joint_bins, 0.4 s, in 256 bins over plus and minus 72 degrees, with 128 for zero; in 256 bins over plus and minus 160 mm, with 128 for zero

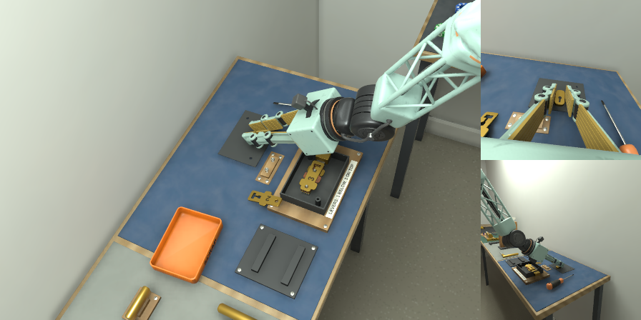R joints 19 58 94 148 29 18, 1098 -277 37, 82 -1 -57, -1 -100 0, 25. Torso joints 146. Camera 683 346 990, 35 -46 -82, -88 -45 -13

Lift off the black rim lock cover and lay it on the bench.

128 128 128 128 128 128 63 128
